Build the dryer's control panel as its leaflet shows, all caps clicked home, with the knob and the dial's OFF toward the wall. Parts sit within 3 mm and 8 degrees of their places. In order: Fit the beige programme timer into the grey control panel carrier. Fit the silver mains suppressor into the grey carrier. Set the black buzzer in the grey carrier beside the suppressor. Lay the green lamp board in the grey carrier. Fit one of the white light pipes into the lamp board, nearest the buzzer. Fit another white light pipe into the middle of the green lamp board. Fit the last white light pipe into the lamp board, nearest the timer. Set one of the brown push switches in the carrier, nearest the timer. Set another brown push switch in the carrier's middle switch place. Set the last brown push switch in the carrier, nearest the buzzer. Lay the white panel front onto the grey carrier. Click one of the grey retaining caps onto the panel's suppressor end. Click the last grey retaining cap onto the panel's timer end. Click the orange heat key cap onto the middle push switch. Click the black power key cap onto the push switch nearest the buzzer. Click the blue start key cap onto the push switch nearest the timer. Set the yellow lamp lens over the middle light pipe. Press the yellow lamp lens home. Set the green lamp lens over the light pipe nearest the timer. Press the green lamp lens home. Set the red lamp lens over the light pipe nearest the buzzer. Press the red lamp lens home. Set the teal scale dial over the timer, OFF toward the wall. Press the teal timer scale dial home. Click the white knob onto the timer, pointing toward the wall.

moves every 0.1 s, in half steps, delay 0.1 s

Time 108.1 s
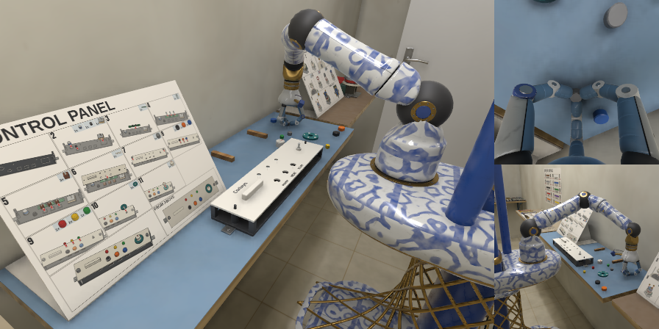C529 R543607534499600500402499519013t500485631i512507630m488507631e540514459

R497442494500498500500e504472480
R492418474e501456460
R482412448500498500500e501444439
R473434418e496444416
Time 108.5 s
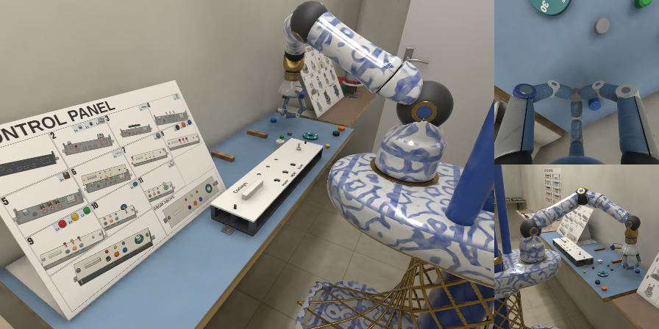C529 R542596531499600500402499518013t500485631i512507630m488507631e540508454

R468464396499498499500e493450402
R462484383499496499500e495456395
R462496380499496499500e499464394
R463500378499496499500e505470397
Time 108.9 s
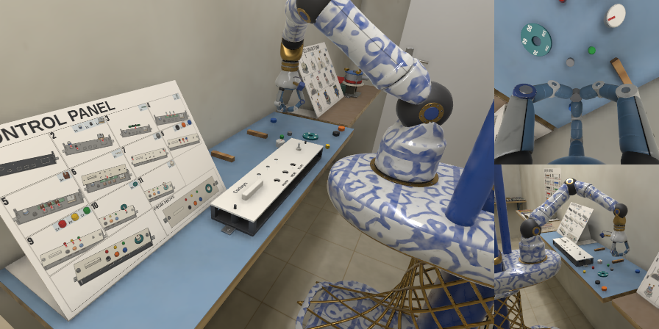C529 R535586506498600501401498516013t500485631i512507630m488507631e540494427

R463500378499496499500e512474399
R460500378497496500500e520478402
R460500378497496500500e526484405
R462500380499494499500e530488406
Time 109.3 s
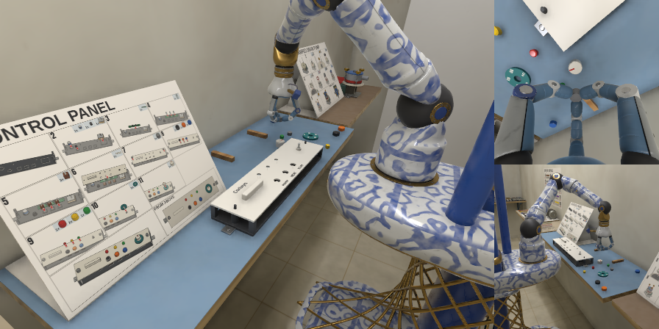C529 R528586483498600500401498513013t500485631i512507630m488507631e543490410

R460500378499494499500e534492411
R462502380499496499500e537496416
R463502381499496499500e540500419
R463500378497496500500e541504424
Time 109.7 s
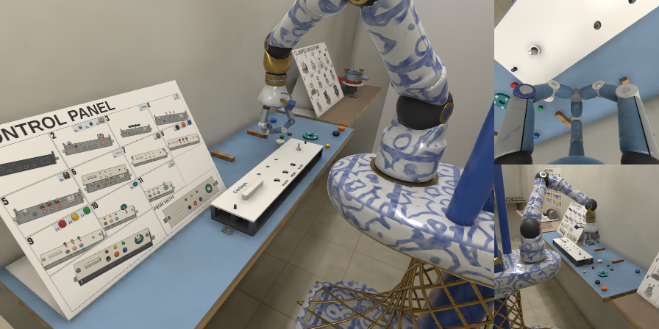C529 R519587453499600500400499509013t500485631i512507630m488507631e554488385

R462500380497496500500e541506429
R460500378497494500500e540510435
R460500378e540514441
R463500381499496501500e537516446
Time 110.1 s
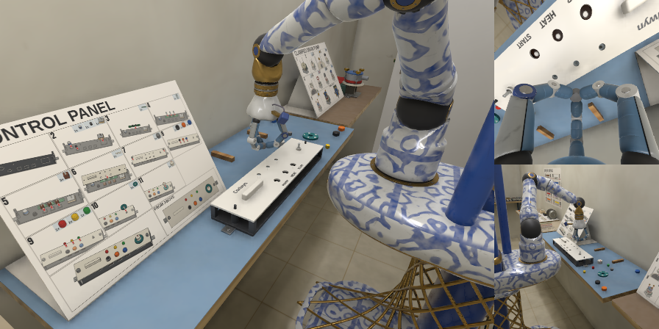C529 R512586426500600500400500506013t500485631i512507630m488507631e563490370

R462500383499496501500e533518450
R460502381497496500500e527522456
R462502380497496500500e523526460
R463508384e515528464
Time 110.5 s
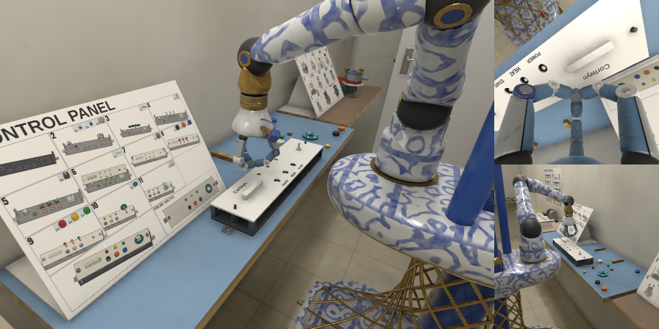C529 R505587402500600500400500504013t500485631i512507630m488507631e568494362

R465516393499498501500e507530469
R474528423e498528477
R485534457499498501500e492524486
R492524483e492514494
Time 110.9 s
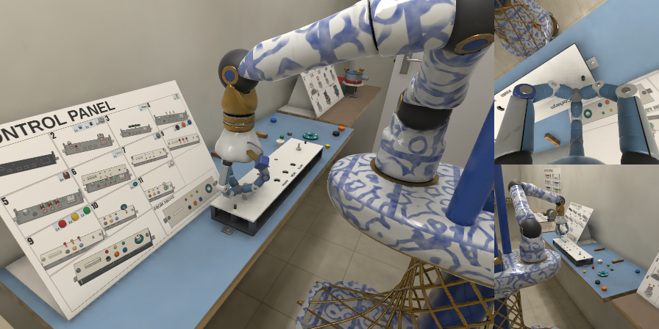C529 R499590380501600500400501502013t500485631i512507630m488507631e571501354

Re497504500
hold
Ri494496496m506495496
R500500500
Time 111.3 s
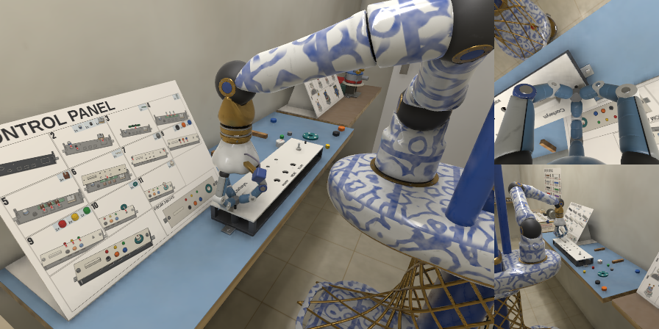C529 R498593377500600499400500501013t500485631i512507630m488507631e570503353

hold
R500502500
R500506503
R500508503
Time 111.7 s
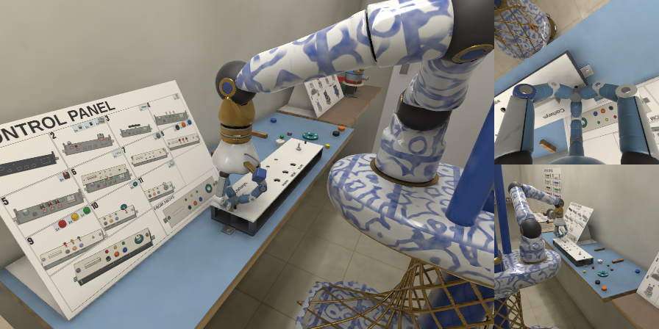C529 R498594377500600499400500501013t500485631i512507630m487507631e570503353

R500508500
R501508499
R500506500
R500506500
